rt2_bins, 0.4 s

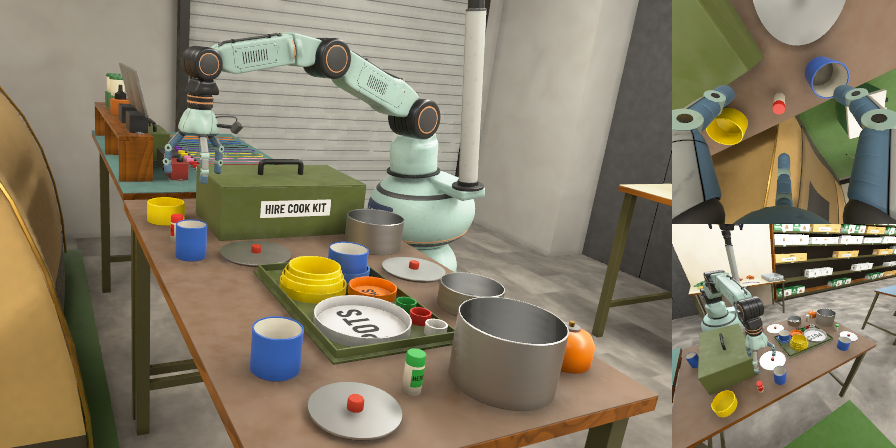R 656 138 185, 2 0 -100, 86 51 2, 121, tips 0 -68 147, 59 34 147, -59 34 147. Base. Camera 965 1519 490, -43 -86 -28, -90 42 9

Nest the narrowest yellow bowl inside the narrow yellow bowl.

0 142 55 135 128 127 103 38 128 128 128 128 128 128 128 128 128 128 128 128
